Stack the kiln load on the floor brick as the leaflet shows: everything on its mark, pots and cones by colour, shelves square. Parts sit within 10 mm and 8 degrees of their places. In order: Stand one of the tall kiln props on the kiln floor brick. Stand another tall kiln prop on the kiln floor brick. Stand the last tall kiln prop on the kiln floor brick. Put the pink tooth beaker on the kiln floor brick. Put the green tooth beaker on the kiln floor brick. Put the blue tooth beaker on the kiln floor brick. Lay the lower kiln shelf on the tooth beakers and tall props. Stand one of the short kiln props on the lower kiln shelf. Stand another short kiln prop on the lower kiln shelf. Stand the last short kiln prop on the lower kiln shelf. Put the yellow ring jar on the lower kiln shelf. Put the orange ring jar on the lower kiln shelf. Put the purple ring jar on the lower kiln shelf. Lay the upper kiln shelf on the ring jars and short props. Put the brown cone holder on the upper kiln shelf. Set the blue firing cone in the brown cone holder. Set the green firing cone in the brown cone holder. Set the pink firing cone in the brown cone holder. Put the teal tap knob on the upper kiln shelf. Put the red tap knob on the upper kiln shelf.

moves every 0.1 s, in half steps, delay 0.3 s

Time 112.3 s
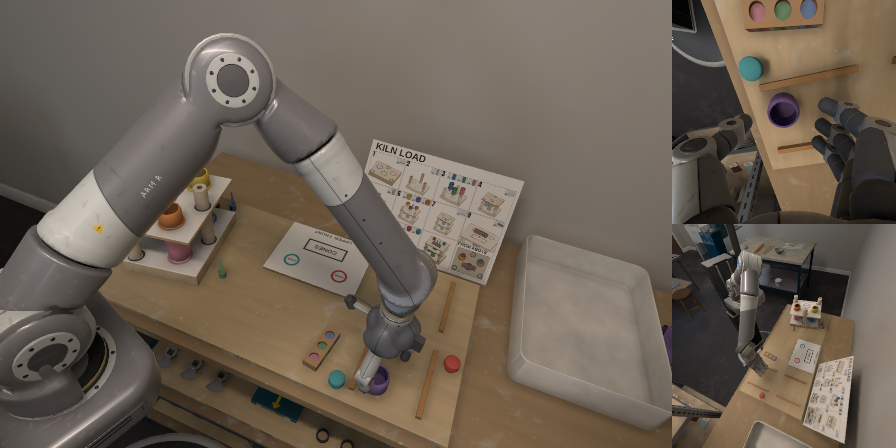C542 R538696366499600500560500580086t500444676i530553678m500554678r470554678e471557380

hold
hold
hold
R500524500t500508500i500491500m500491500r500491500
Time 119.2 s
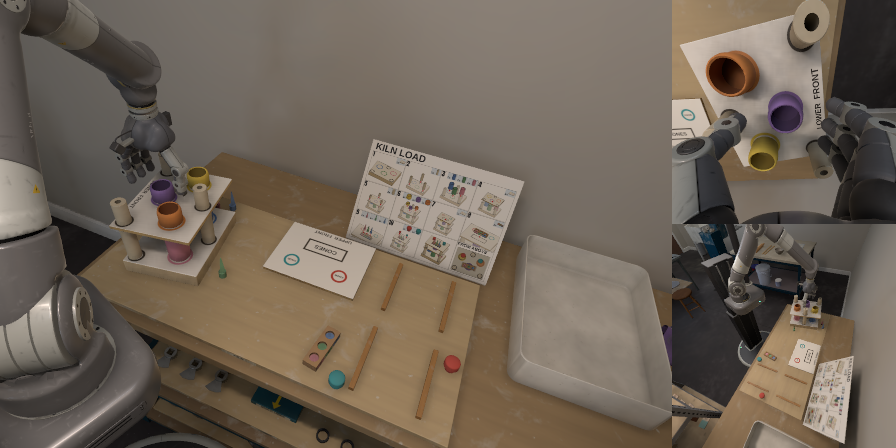C542 R404658464500600502411499546112t500432676i530568678m500567679r470568679e400535380

R632528493500554500500t500471480i500529483m500528483r500528483
R629530490500552500500t500477483i500520488
R628530489500552500500t500485488
R629532490500554500500t500493495e529524539
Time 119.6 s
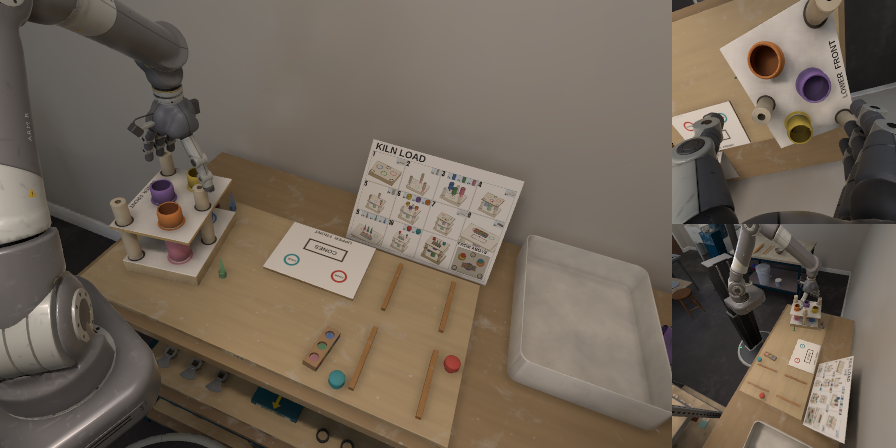C542 R427651463499600502430498572152t500399670i530604669m500604669r470604669e406533379

R628530492500552500500e530530543
R628530492500552500500
R629532490501552499500
R626536490501552499500
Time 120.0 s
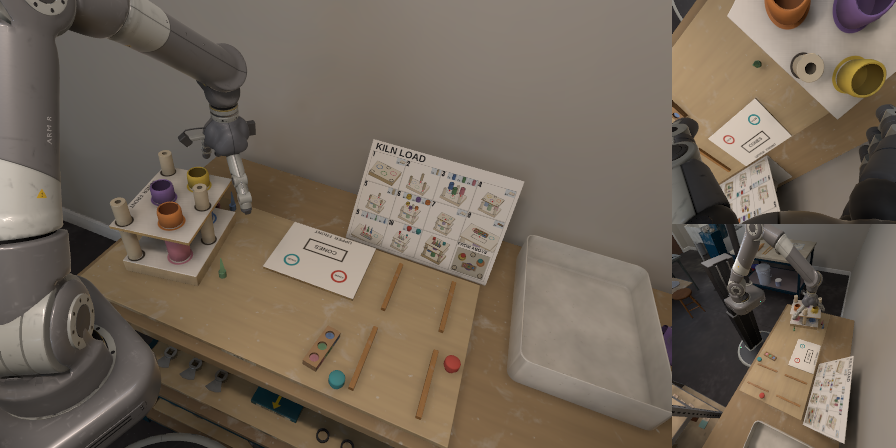C542 R452657461499600501460499592152t500381656i530618660m500618661r470618660e412537385

R622544491501550499500
R612560493501546499500
R603576492501540499500e553568549
R581596495501532499500
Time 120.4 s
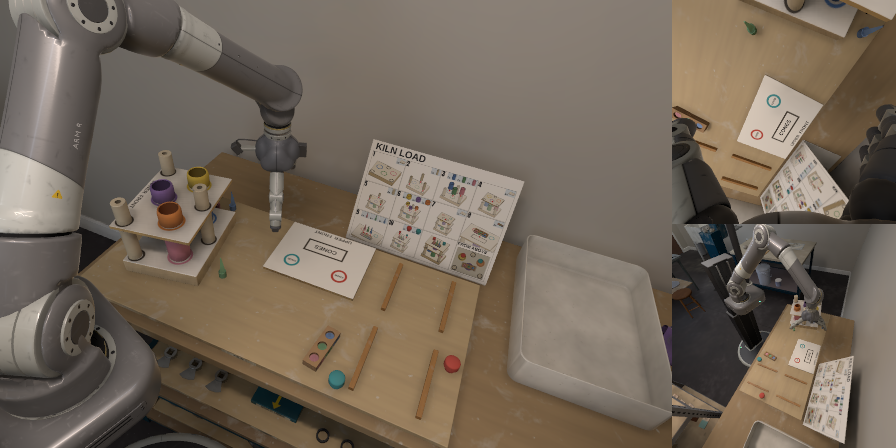C542 R480665458500600501500499600152t500380656i530619660m500618660r470618660e422545395

R555608497501522499500
R527598499501512499500
R508578500
R499550501
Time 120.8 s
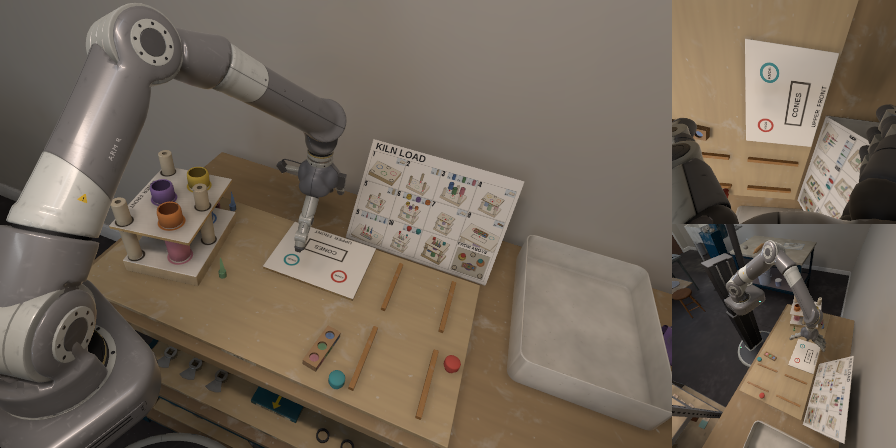C542 R502681457500600501531499595152t500380656i530619660m500618660r470618660e435561406

R499528501
R500512500
hold
hold
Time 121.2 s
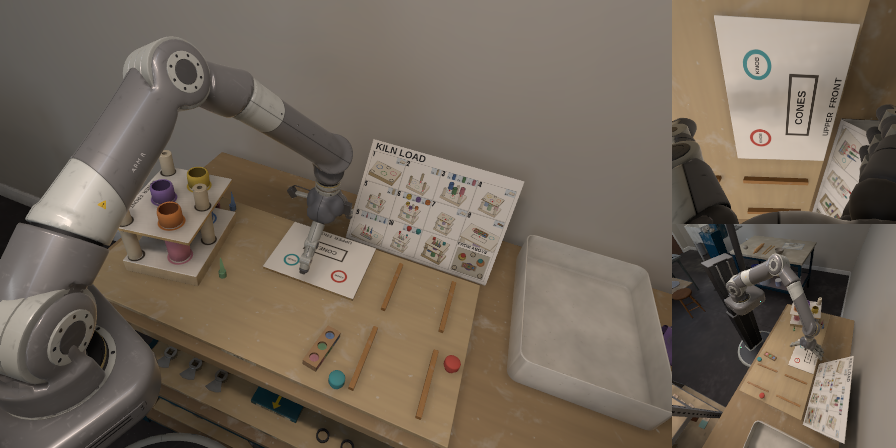C542 R506699456500600501537499593152t500380656i530619660m500618660r470618660e441571411

hold
hold
hold
R499522499
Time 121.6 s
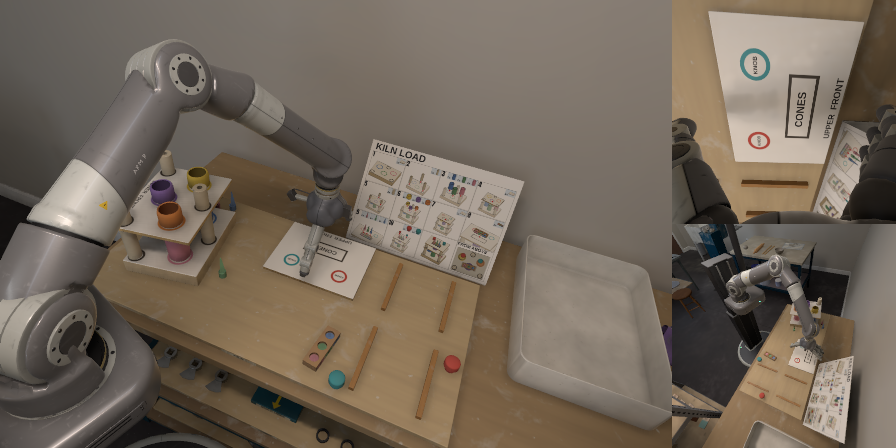C542 R506700456500600501536498593152t500380656i530619660m500618660r470618660e441572411

R499544499e504528513
R500556500
R499552501
R500542500
R500530500
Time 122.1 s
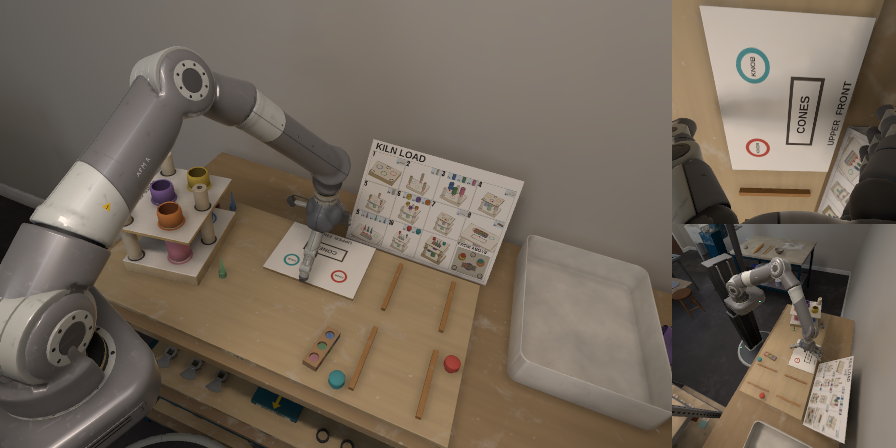C542 R506707456500600501536499593152t500380656i530619660m500618660r470618660e441575412

R499518499
hold
hold
hold
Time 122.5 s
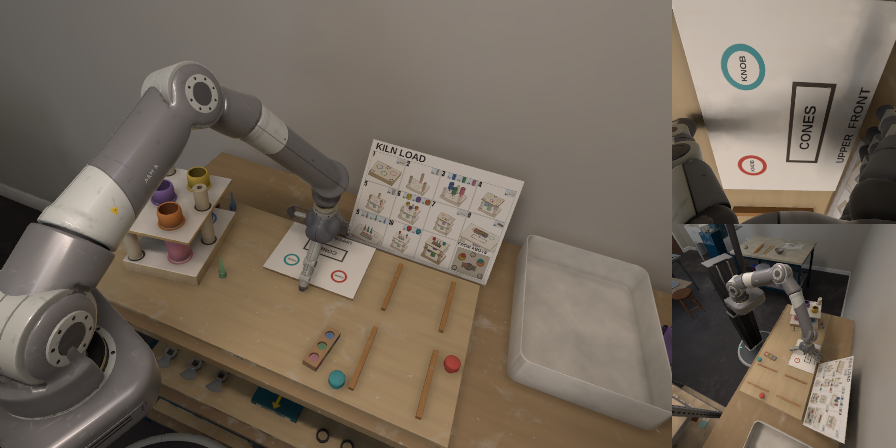C542 R506715456500600501536499593152t500380656i530619660m500618660r470618660e444581415

Rt500508506i500495502m500495502r500495502
Rt500515512i500487508m500487508r500487508
Rt500514512m500487509r500487509
Rt500511509i500489508m500490508r500489508
R500504500t500511506i500498500m500496501r500496501
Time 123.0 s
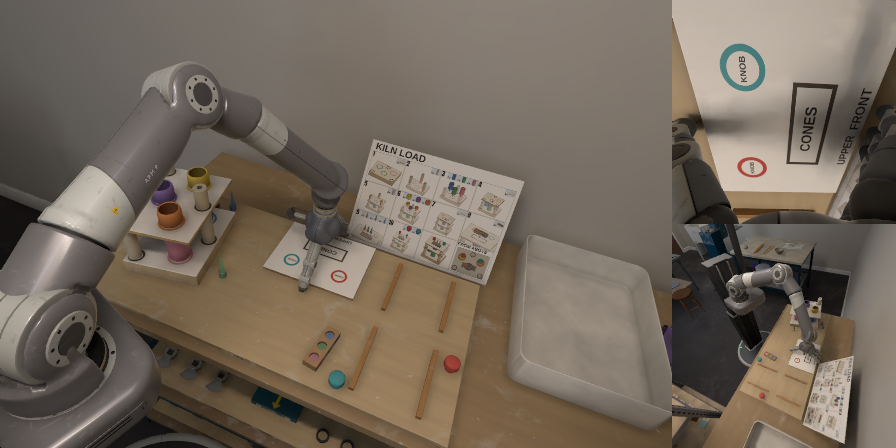C542 R506715456500600501536498593152t500383658i530616662m500614662r470615662e444581415

Rt500524511i500492503m500490504r500491504
Rt500526512i500491504m500489504r500490504
Rt500531514i500487507m500485507r500486507
Rt500534515i500485508m500483508r500483508
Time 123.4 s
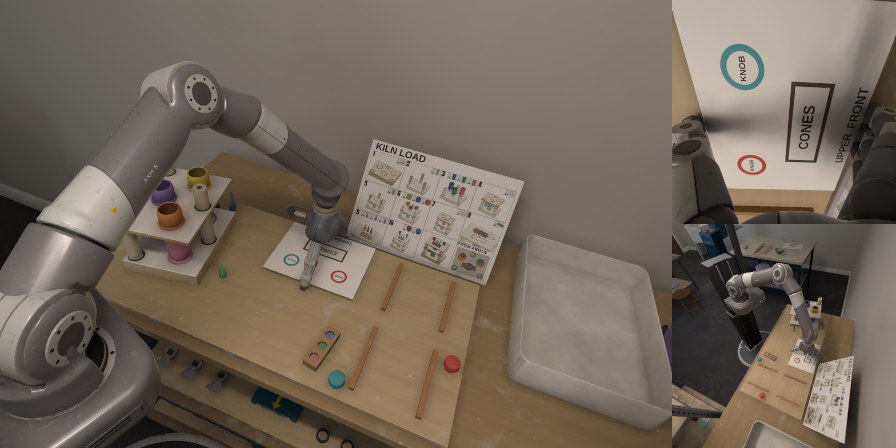C542 R506715456500600501536499593152t500388664i530609666m500608666r470608666e444581415

Rt500539516i500481509m500479510r500480510
hold
Rr500480509
R500502500
R500498500
R500494500
R500490500
R499480501
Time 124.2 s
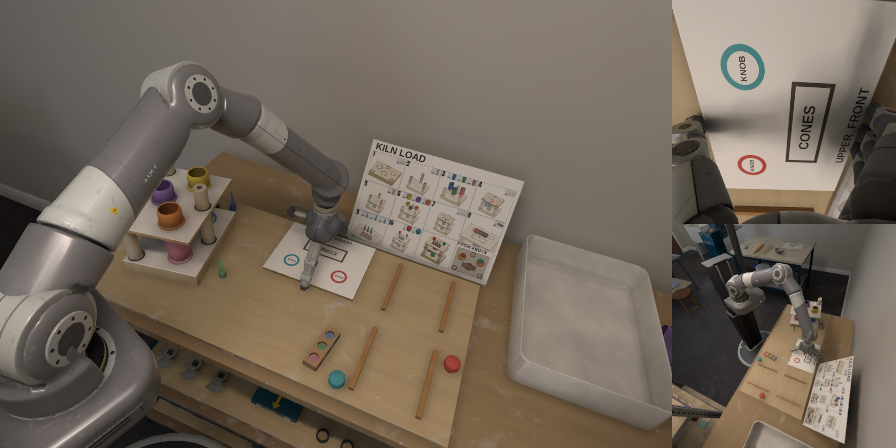C542 R506715456500600501536499593152t500390665i530607667m500607667r470607667e443581415

R501470501
R501474501
R500482500
hold
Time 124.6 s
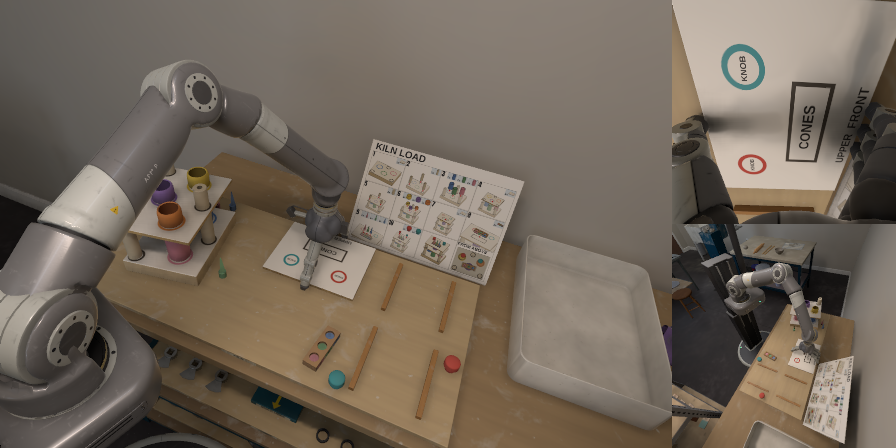C542 R506714456500600501536499593152t500390665i530607667m500607667r470607667e443580414

R500490500
hold
hold
R494490494500494500500
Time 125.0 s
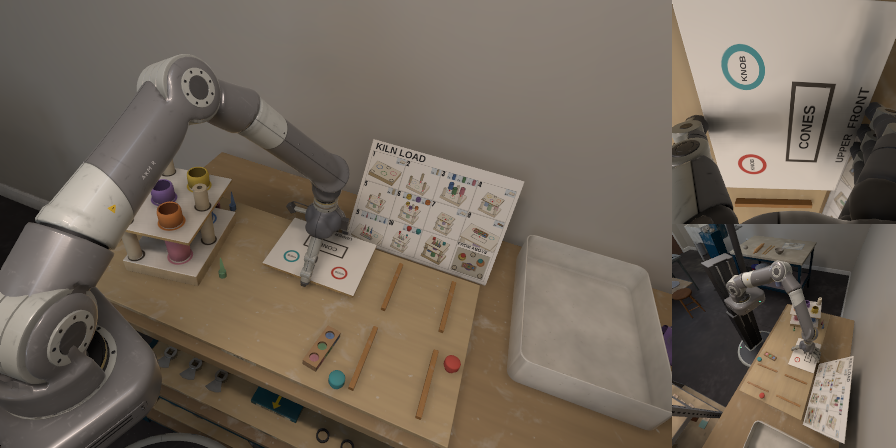C542 R506711457500600501536499593152t500390665i530607667m500607667r470607667e443578413

R486486486500486500500
R481480477500476500500
R477478473500470500500t500537515i500481509m500479510r500480509
R474476470500464500500e493460481
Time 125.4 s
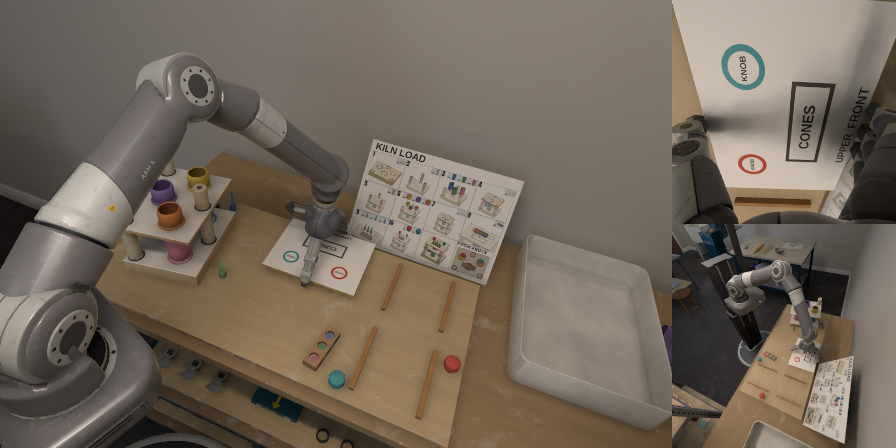C542 R505710456500600501533499594152t500391665i530607667m500607667r470607667e443577413

R471476467500458500500e496460479
R471478467500454500500e501460475
R474478470500454500500
R478480471500454500500
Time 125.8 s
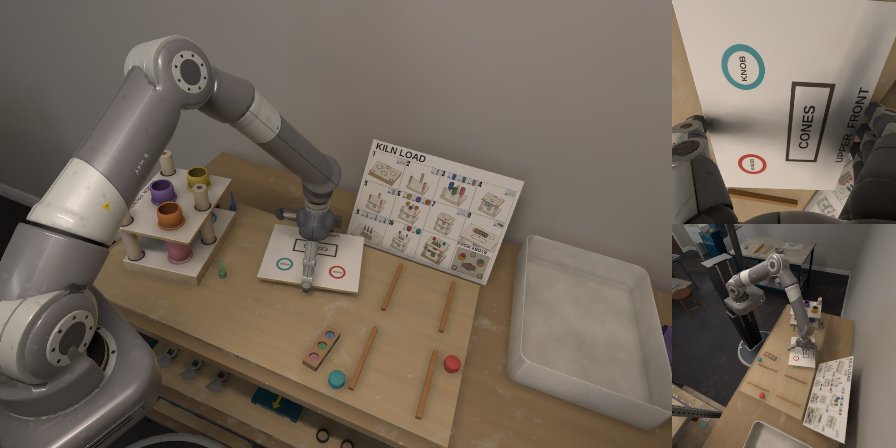C542 R500707450500600502508498600152t500390665i530607667m500607667r470607667e442569409

R481482477499454501500
R483486480499454501500
R485488484500454500500
R488488484500454500500
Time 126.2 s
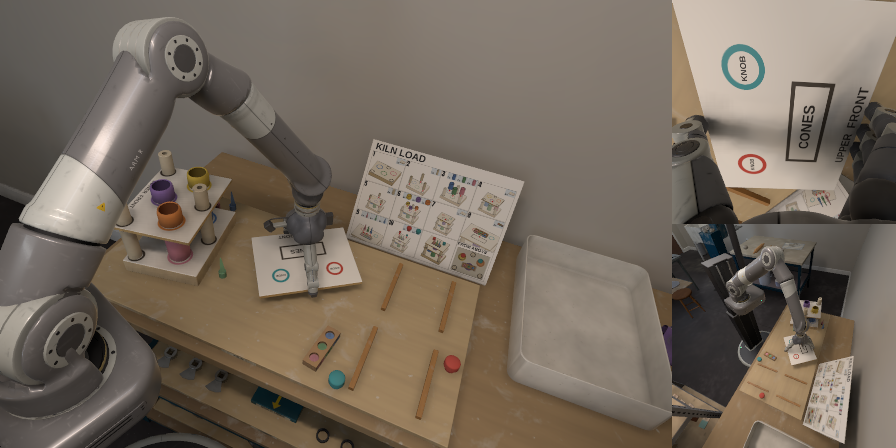C542 R494703443499600502467498594152t500390665i530607667m500607667r470607667e443559402

R488488487500454500500
R489490488500454500500
R489490488499454501500
R490490487499454501500e506490489
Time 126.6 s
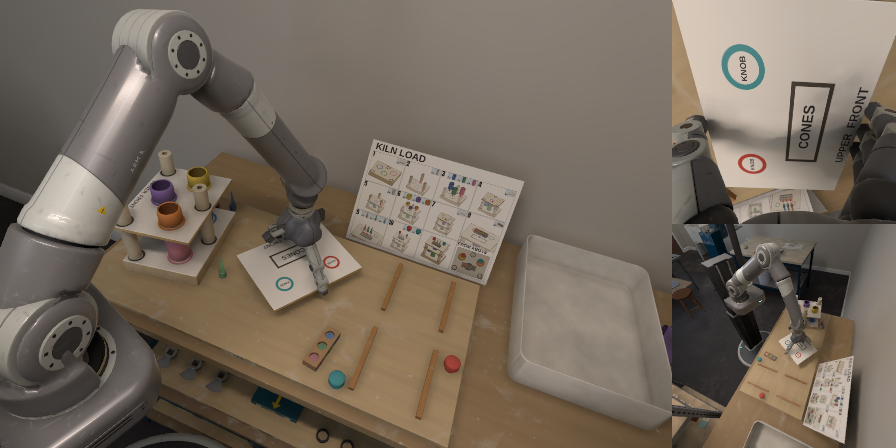C542 R491702440499600502438498579152t500390665i530607667m500607667r470607667e445556398

R490490487500456500500
R490492490500458500500
R492492491500464500500t500536515i500481508m500479509r500480509
R495492491500472500500t500540515i500481508m500479509r500480509
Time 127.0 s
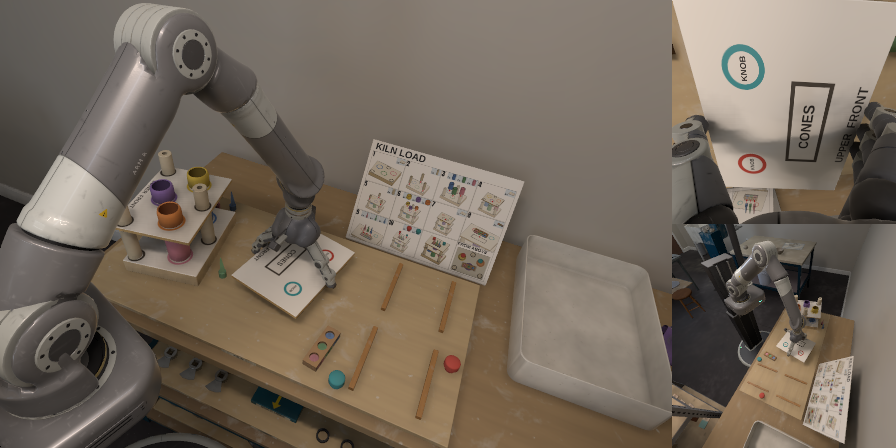C542 R489701437498600501414498551152t500390665i530607667m500607667r470607667e448554395

R494504494500476500500t500486496i500504501m500505500r500505501
R496506496500484500500t500473489i500513496m500515495r500514495
R497502497500492500500t500473489
R499500499
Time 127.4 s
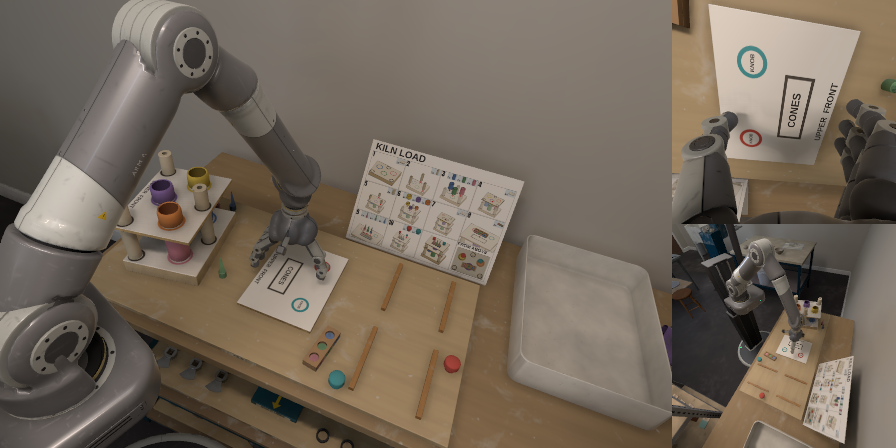C542 R487700436498600501404498527138t500425680i530589675m500587676r470588676e449551392

Rt500494497
R500500500
hold
Rt500499499i500501499m500501499r500501499
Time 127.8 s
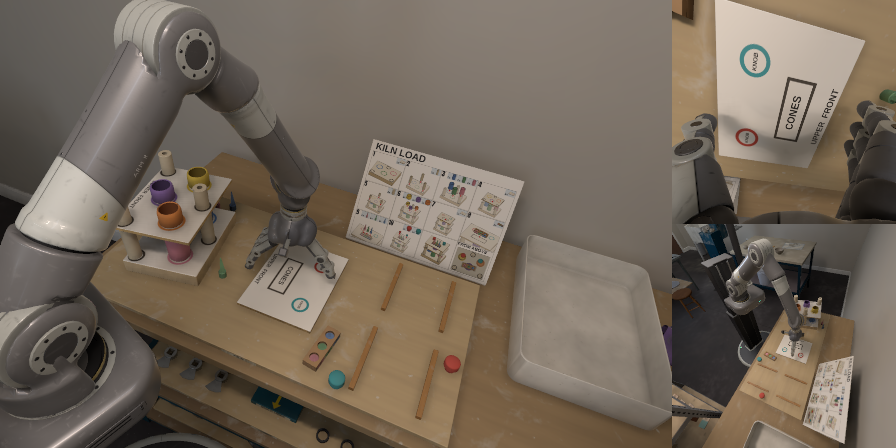C542 R487701435499600501402498521152t500397670i530602671m500602671r470602671e450551391

R503504500500504500500t500491493i500510493m500510493r500509493
R506512500500508500500t500485487i500516489m500516489r500516489
R508516500500512500500
R508516500500514500500r500509495
R508516500500512500500
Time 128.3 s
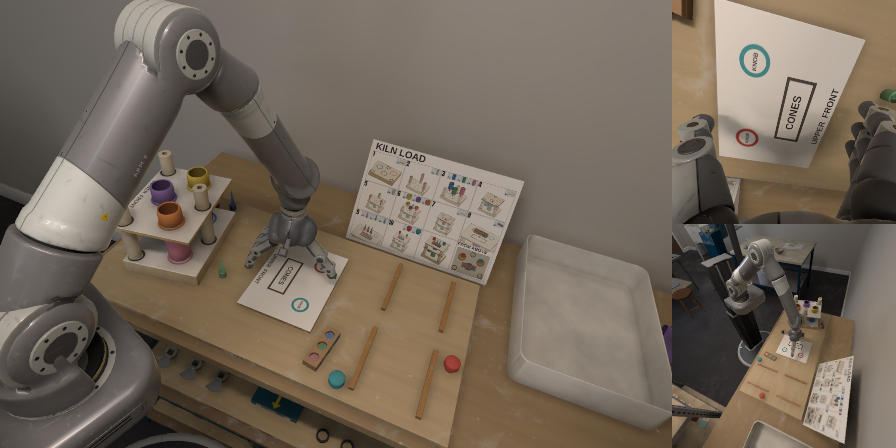C542 R487701435499600501402498522152t500394668i530604669m500604669r470604669e450551391

R508516500500512500500i500502499
R508512500500512500500
R506508500500508500500
R501506499
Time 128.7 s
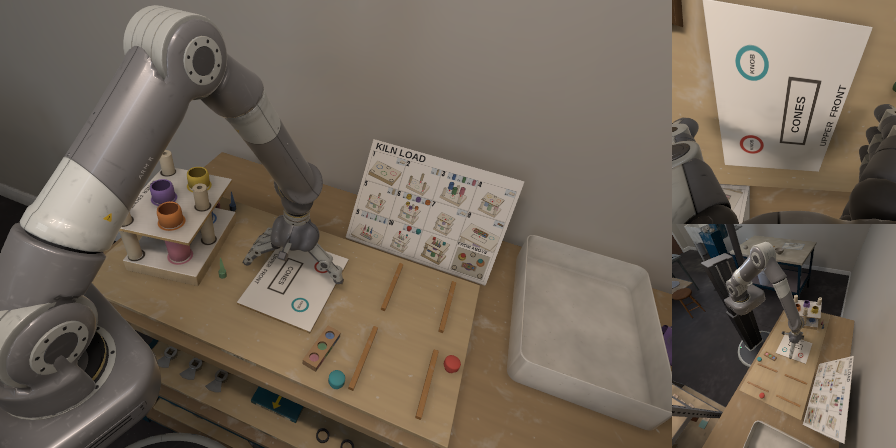C542 R489705435498600501405498531152t500381657i530617661m500617661r470619660e452554393

hold
R500500500
hold
hold
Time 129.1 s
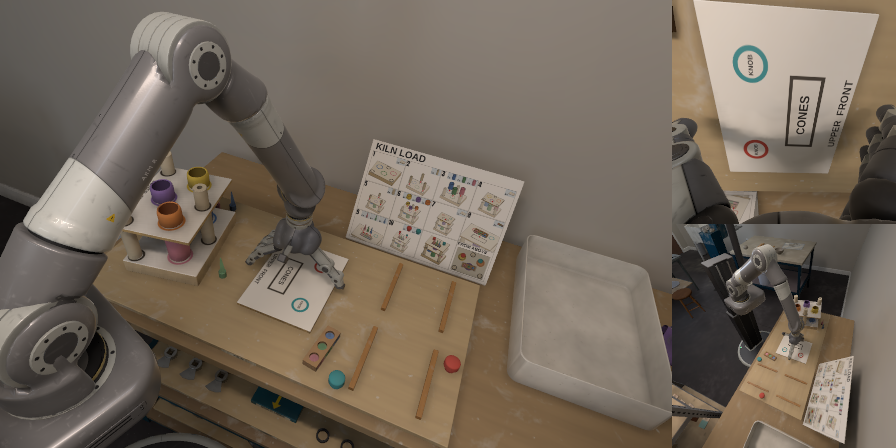C542 R490707436498600501407498537152t500381656i530619660m500617661r470619660e453556395

hold
R500518500
R500536500
R500542500
R500534500
R499518499
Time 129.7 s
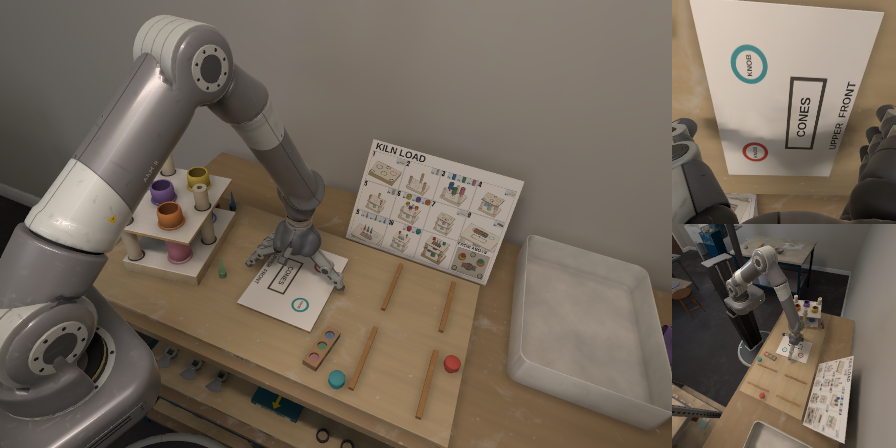C542 R490711435498600500407498537152t500381656i530619660m500617661r470619660e454559396

hold
R500500500
hold
Rt500504504i500495503m500495503r500495503
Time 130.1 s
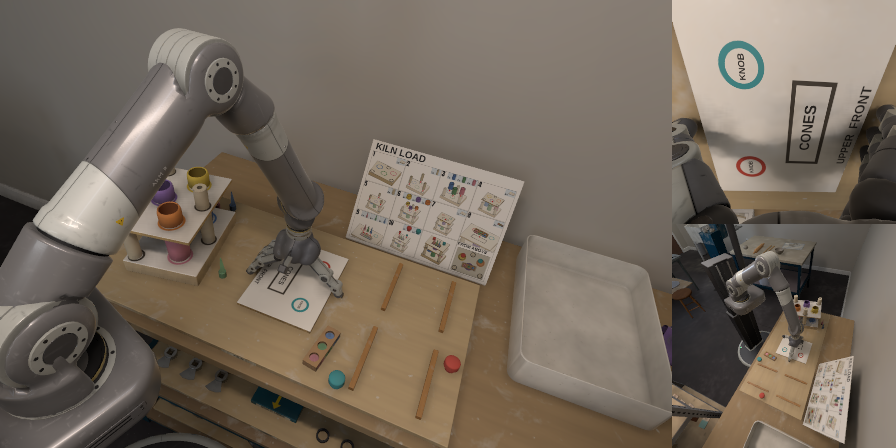C542 R490716435498600500407498537152t500381656i530619660m500617661r470619660e456562398

Rt500512510i500487508m500487508r500487508
Ri500487508m500487509
Rt500512510i500489507m500490507r500490506
Rt500505504i500498501m500499500r500492505
Rt500503502i500498501m500496502r500496502
Rt500510505i500494503m500492504r500493503
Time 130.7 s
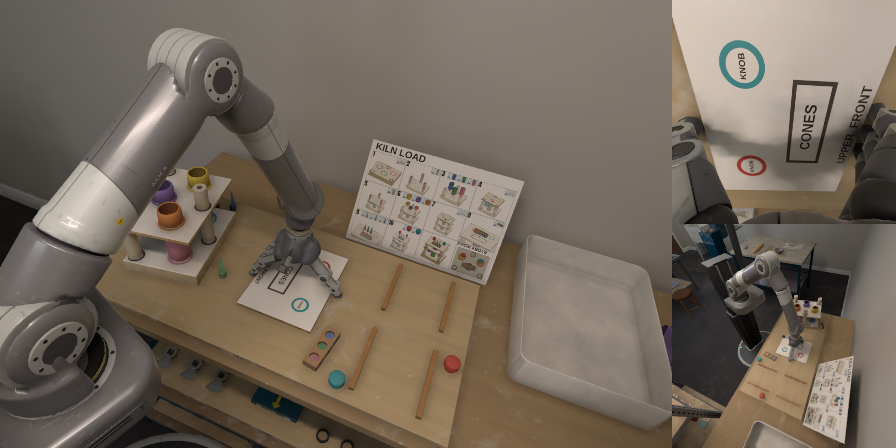C542 R490715436499600501407498537152t500386661i530610666m500609666r470610666e456562398

Rt500517509i500489506m500487507r500489506
Rt500520510i500488506r500488506
Rt500519510
Rm500488506
hold
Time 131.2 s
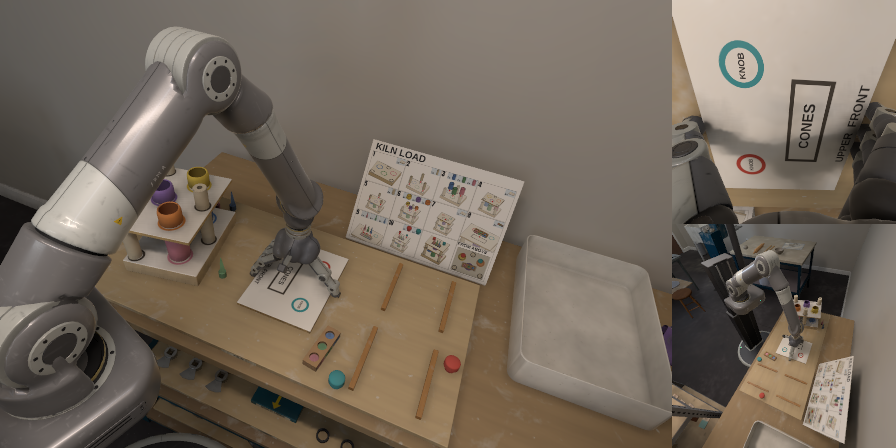C542 R490715436499600501407499537152t500389663i530607667m500607667r470607667e455562398

hold
R501500499
R501494499
R501488499
R500482500
R500482500
hold
R500486500
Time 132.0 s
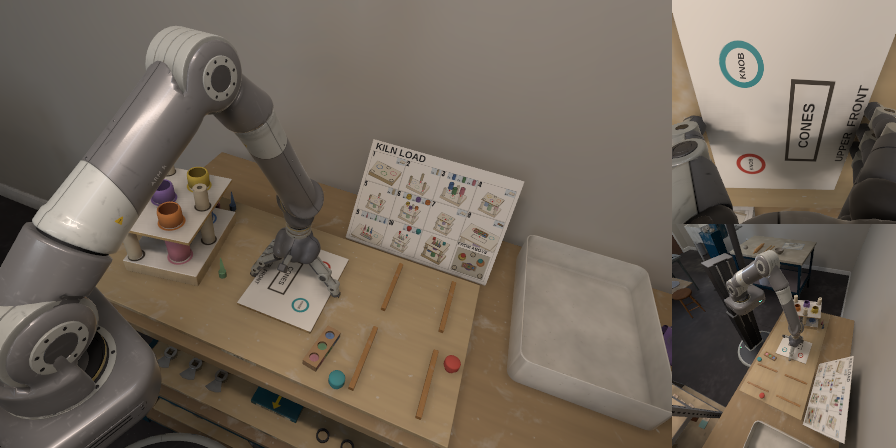C542 R490714435498600500407498537152t500389663i530607667m500607668r470607668e455561397

hold
hold
hold
hold
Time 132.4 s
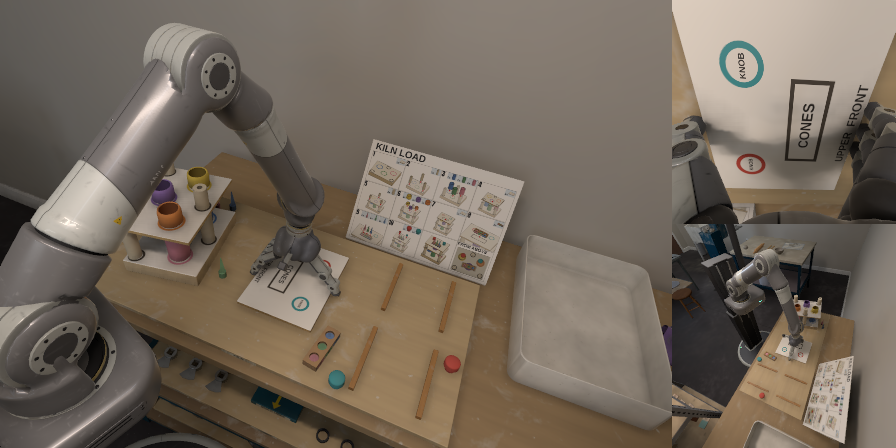C542 R490713435498600501407498537152t500389663i530607667m500607668r470607668e455560396

hold
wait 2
R500494500
hold
hold
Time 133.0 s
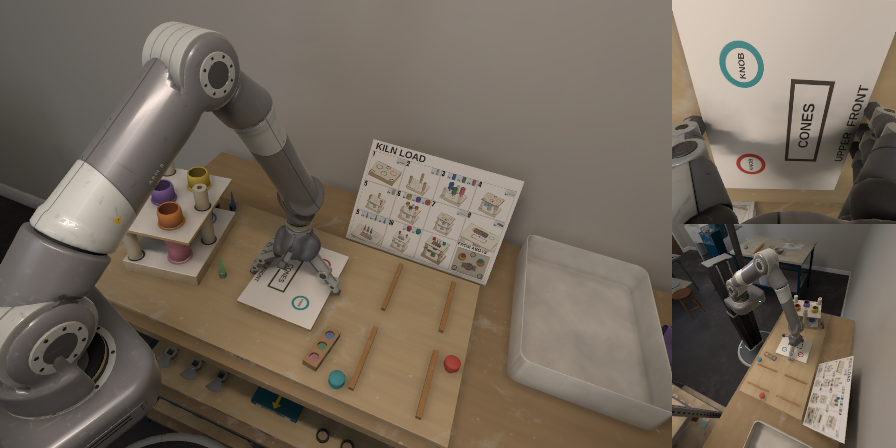C542 R490712436498600501407498537152t500389663i530607667m500607668r470607668e455559396

R500484500500498500500
R500472500500492500500
R499464499500488500500
R500460497500486500500
R501458499500486500500e486478488
R500460500500486500500e485480490
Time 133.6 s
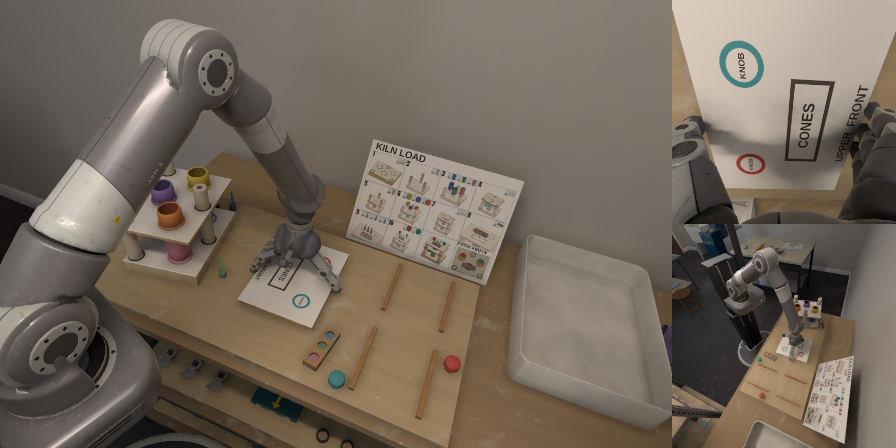C542 R490710436498600501406498534152t500389663i530607667m500607668r470607668e454558395

R497466500500488500500e492484488
R499474499499492499500e496488490
R501482499e497494494
Re499498499
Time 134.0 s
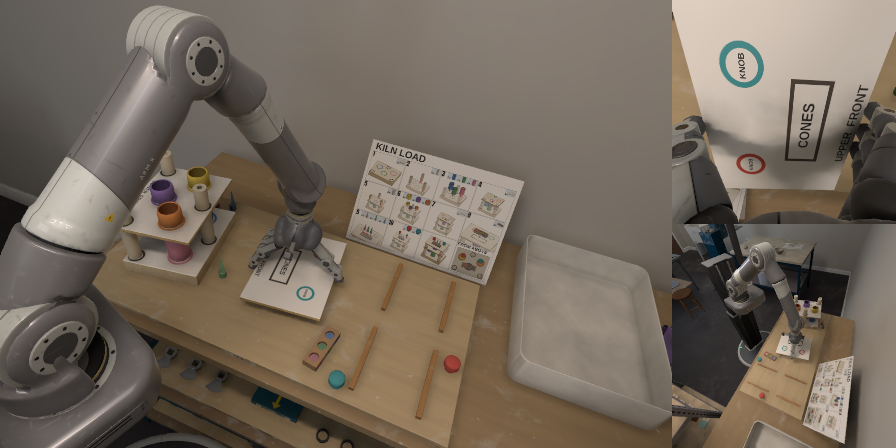C542 R490702436498600501403498524152t500389663i530607667m500607668r470607668e452553392

R499494499500500500500
hold
R499492499
R500478500
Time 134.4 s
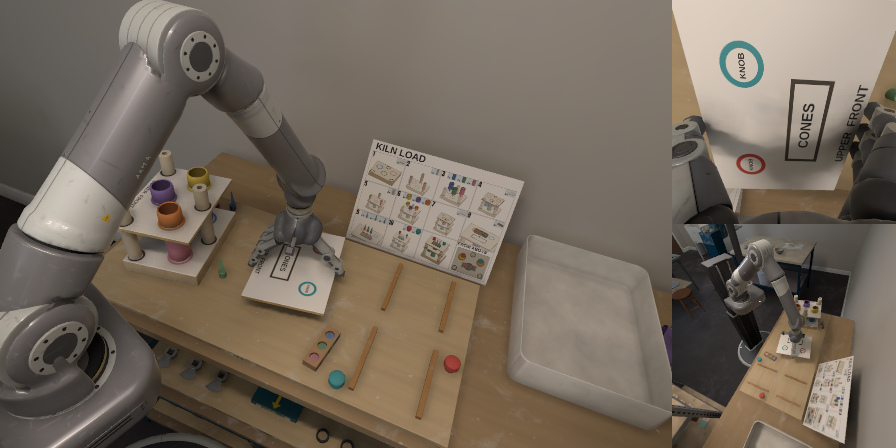C542 R490699436499600500402499520152t500389663i530607667m500607668r470607668e452551391

R500464500
R499448499
R499436499
R494422503
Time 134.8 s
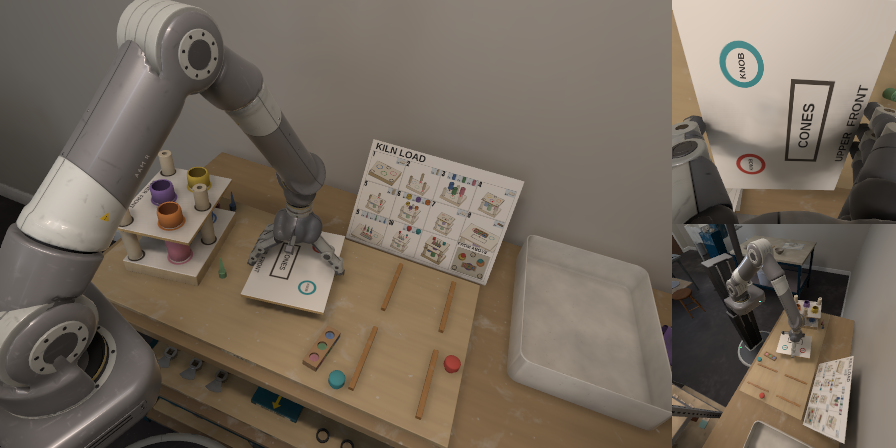C542 R490696436498600500402498520152t500389663i530607667m500607668r470607668e451549389

R487412504
R479404507e457458466
R469400511e453460465
R454404516e454464464
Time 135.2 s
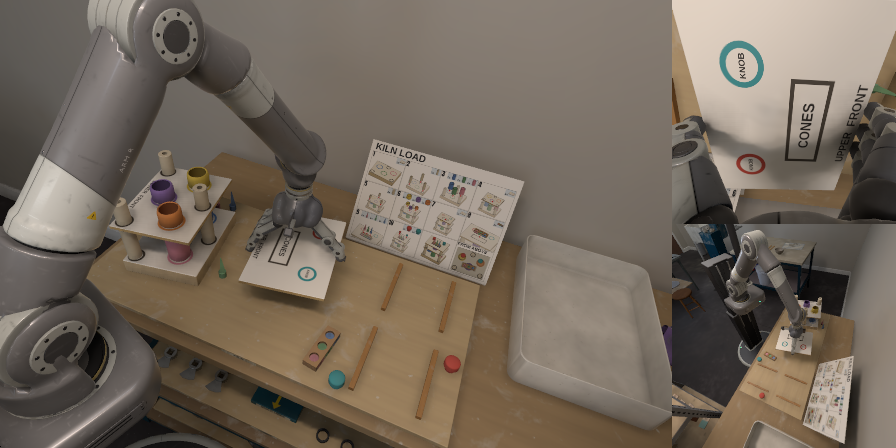C542 R489681436499600501402499520152t500389663i530607667m500607668r470607668e445541382

R443412519
R429426524
R419440528
R410456531
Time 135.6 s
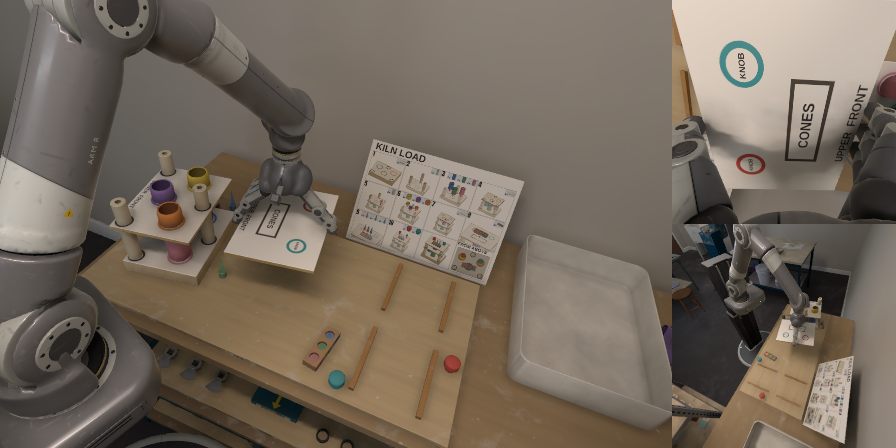C542 R481664439499600501402499520152t500389663i530607667m500607668r470606668e437535376

R409466532
R406478532
R404486533
R402492533
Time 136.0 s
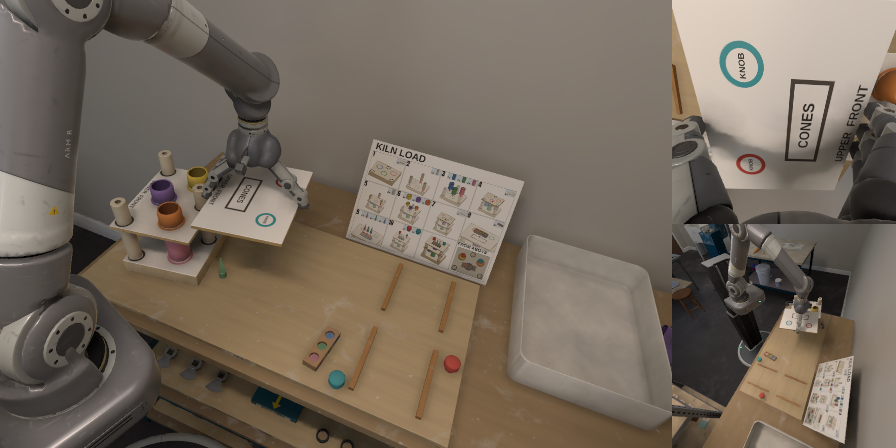C542 R463653445499600500402499520152t500389663i530607667m500607668r470607668e428530371

R402492533
R403494532e467506518
R409494532499500501500
R414496529
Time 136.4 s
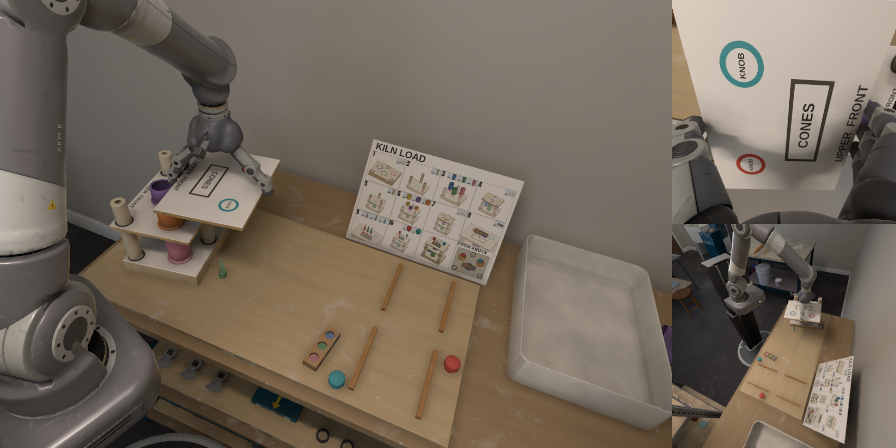C542 R442651453499600500402499520152t500389663i530607667m500607668r470606668e422529371

R423498527
R436500520
R449500516
R462502512
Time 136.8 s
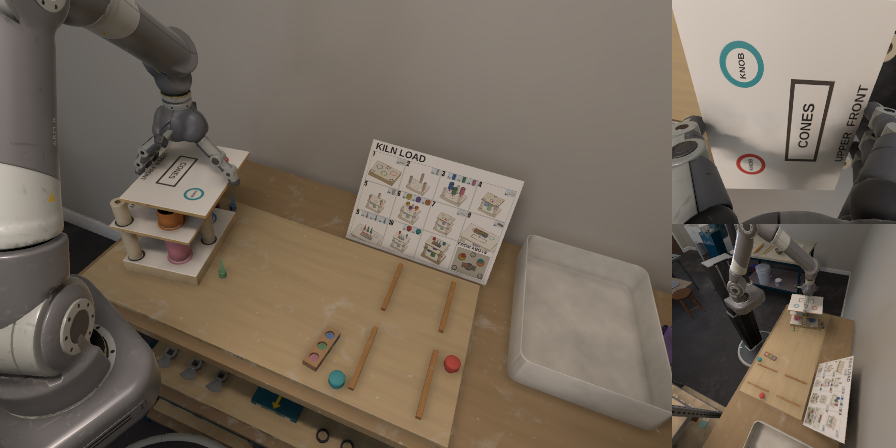C542 R422651460499600499402499520152t500389663i530607667m500607668r470607668e415531376

R474506508
R487506504
R497504500
hold
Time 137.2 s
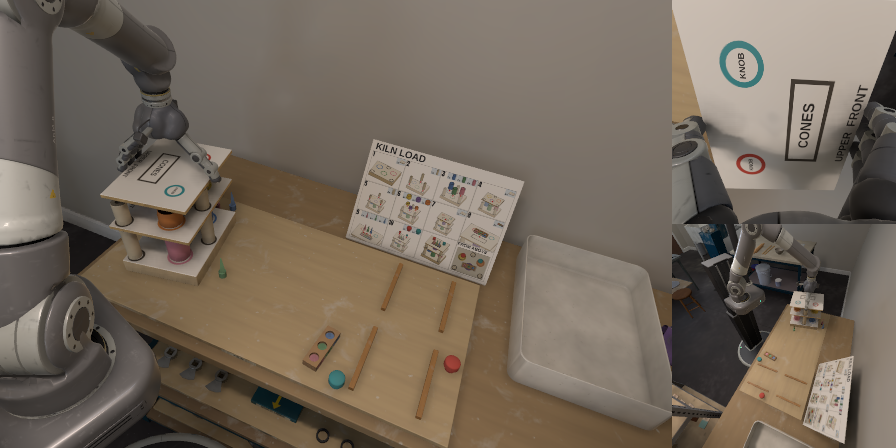C542 R411653464499600499402499520152t500389663i530607667m500607668r470607668e412533379

R501496499
hold
hold
R500504497
